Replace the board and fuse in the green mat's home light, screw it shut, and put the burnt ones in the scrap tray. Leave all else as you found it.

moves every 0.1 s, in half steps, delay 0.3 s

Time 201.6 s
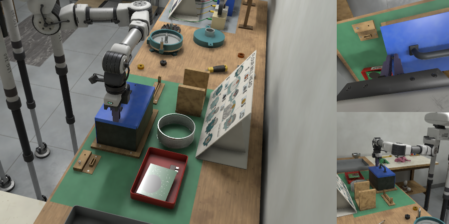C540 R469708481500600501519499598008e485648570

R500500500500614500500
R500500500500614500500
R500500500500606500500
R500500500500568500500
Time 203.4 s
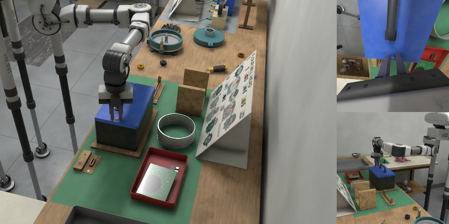C540 R469706481500600501599500511017e485650570

R470490475500428500500
R467500472500406500500
R464506469500396500500
R462508469500392500500e495492462
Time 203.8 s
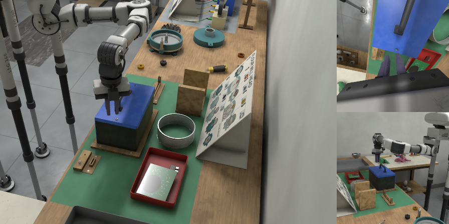C540 R466699478500600500594500535017e484646567

R462508469499392502500
R462508469499392502500
R462508469500390500500
R462508467500390500500
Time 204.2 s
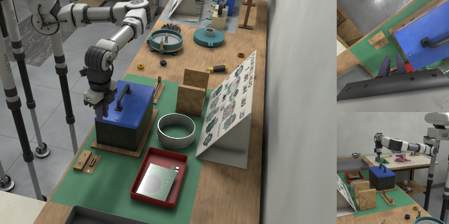C540 R458700472500600501543499590017e483642559

R463508467500390500500
R464508469500392500500
R463510471498392501500
R465516473498398501500
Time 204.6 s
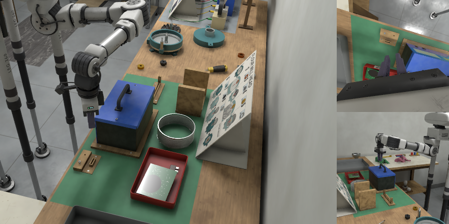C540 R449702465500600500464500593017e481639551

R472520475500412500500
R480536481500438500500
R484560486498470501500
R489582491
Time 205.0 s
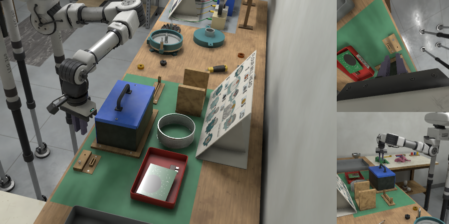C540 R442704459500600500409500542017e478636542

R495598495
R500594500
R500574500
R500546500
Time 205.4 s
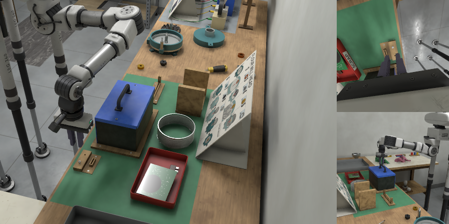C540 R439719456500600500403500522017e477640537

R500520500
hold
hold
hold
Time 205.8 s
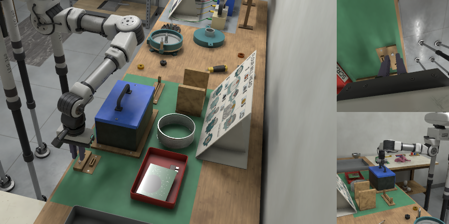C540 R439733456500600500403500523017e478648534

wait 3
R502512499
R502524499
R500528500
R500520500
R500510500502500499500
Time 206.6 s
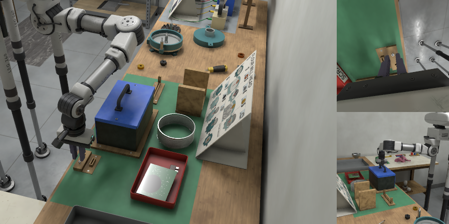C540 R439733456500600500403500523017e478649534

R500504500
hold
hold
R500500500500500500483
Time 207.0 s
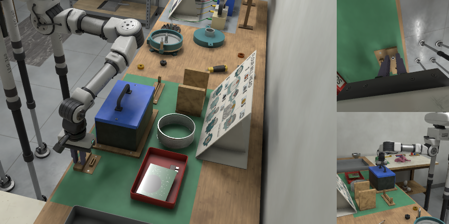C540 R439738456500600500403500523017e477651533

hold
hold
hold
hold
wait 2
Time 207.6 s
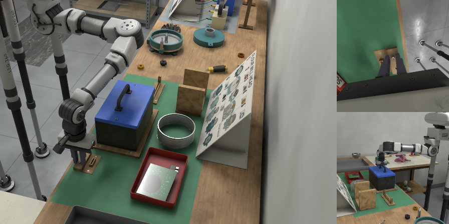C540 R439738456500600501403500523010e477651533

hold
R500486500
R500468500
R500442500
R500420500
R501398502
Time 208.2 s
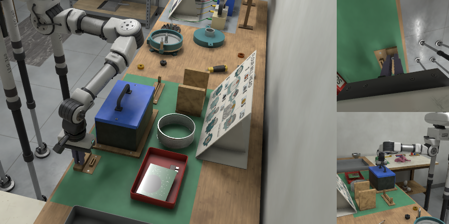C540 R439737456500600501403500523008e477651533

R501380502
R502378506
R506388515
R515406529501494502500
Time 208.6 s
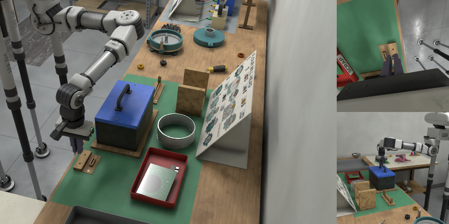C540 R439721456500600500403500523008e477642536

R522424541501482502500e507468554
R534444559500458500500e517494566
R542462575502434499500e520502584
R552480593502416501500
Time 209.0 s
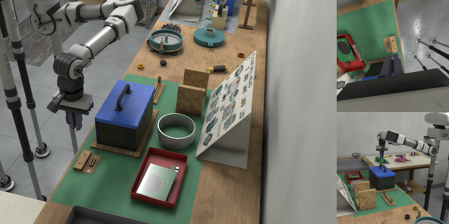C540 R441696459500600500402500521008e476630542

R557492606502406501500e510498622
R562498615500400500500e504510630
R565502617500396500500e488500634
R565502617502396499500e471482633
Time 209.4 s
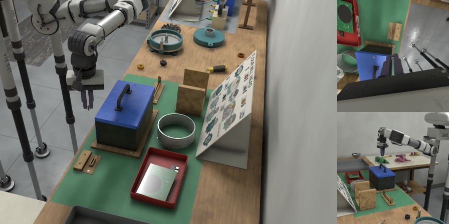C540 R450687475500600500403500477008e480628561

R563500617502396501500e463490627
R563500617501396502500e462516623
R563502613500400500500e456516615
R556506602502410499500e450502595
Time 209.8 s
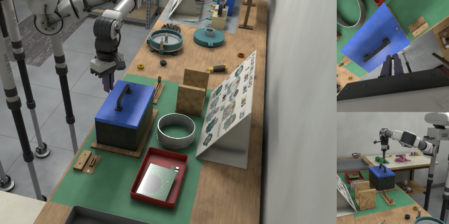C540 R463687500500600500446500416008e477627590

R548512586502420499500
R536530567502430499500
R526548547502440499500
R516556527500448500500
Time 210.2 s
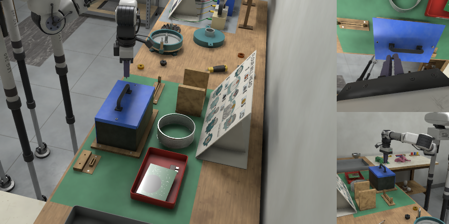C540 R476687524500600499516499401008e468629614

R507552510500456500500
R501532504500474500500
hold
hold
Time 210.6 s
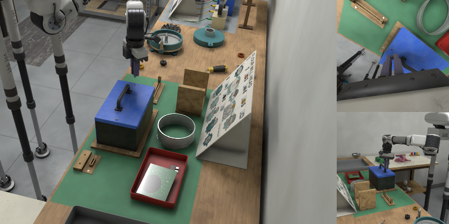C540 R482696535500600500559500419008e462629623

hold
hold
hold
hold
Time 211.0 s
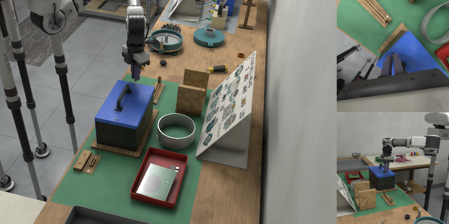C540 R482700535500600500568500427008e462630623

R500502500
R500508500
R500510500
R500510500
R500510500
R500510500
R500510500
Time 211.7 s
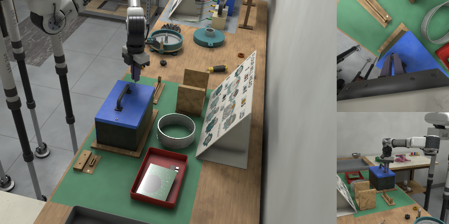C540 R482702535500600500568500427008e462630623

R498508501
R498506501
R500506500
hold
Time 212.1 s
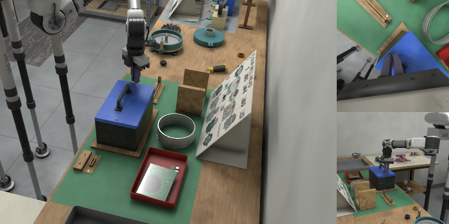C540 R482704535500600500568500427008e463631623

R500504500
R500506500
R500508500
R500508500
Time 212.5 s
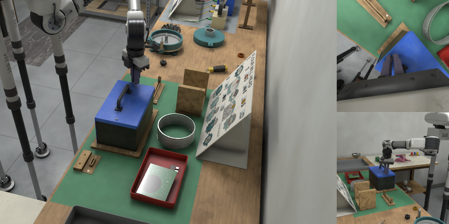C540 R482705535500600500568500427008e463632623

R500510500
R500508500
hold
hold
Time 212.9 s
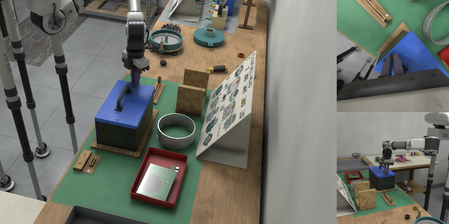C540 R482706535500600500568500427008e463632623

R500502500500550500500
R500502500500600500500e505528505
R500502500500618500500
R500502500500620500500
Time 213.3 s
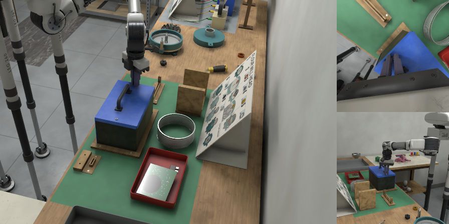C540 R482707535500600500568500427008e464633622

R500502500500622500500
R500502500500622500500
R500502500500622500500
R500502500500622500500
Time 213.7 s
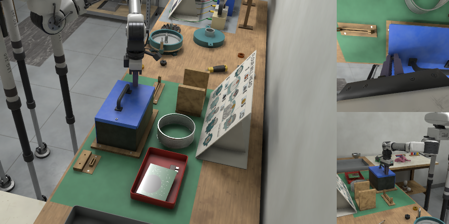C540 R482707535500600500495500400008e465638623

R501500502500622500500
R501500502500622500500
R501500502500620500500e502528506
R501500502500620500500
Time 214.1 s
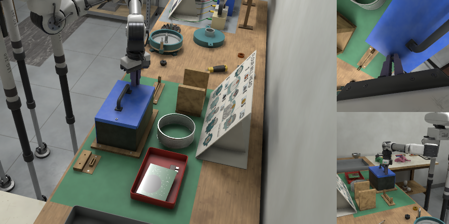C540 R482707535500600500419500442008e465642624

R501500502500620500500
R501500502500620500500
R501500502500620500500
R501500502499620498500
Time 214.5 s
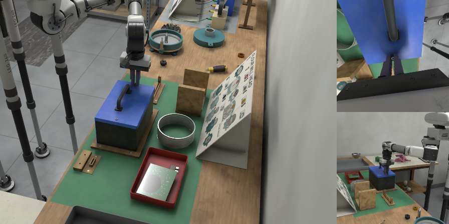C540 R482707535500600500404500528008e466647624

R501500502499622498500
R501500502502622499500
R501500502502620499500
R502500501500620500500
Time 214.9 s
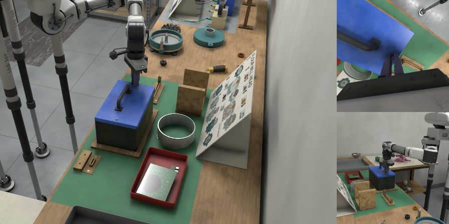C540 R482707535500600500461500592008e466650624

R502500501500620500500
R500500500499612498500
R500500500499570498500
R500500500500526500500
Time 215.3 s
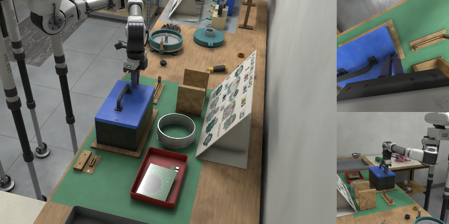C540 R482707535499600500548501587008e466653624

hold
hold
R500500500502500499510
R500500500502500499509
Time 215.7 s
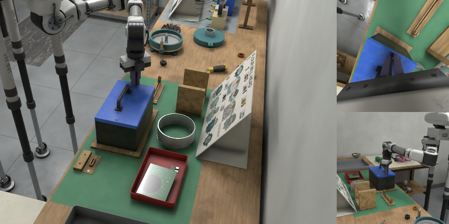C540 R482707535500600500586501550008e466654624

R500500500500500500500
hold
hold
hold
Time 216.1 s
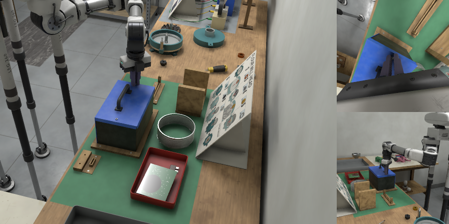C540 R482707535500600500586500550008e467654624

R500500500500492500500
R500500500500450500500
R500498500500406500500e500498500
R500498500500386500500
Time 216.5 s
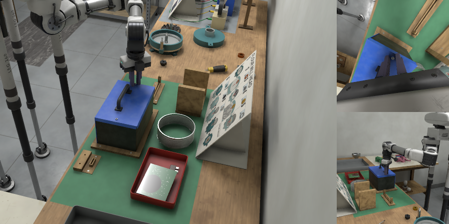C540 R482707535500600500586500550017e466654624

R500500500500382500500
R500500500500380500500
R500500500500380500500
R500500500500380500500
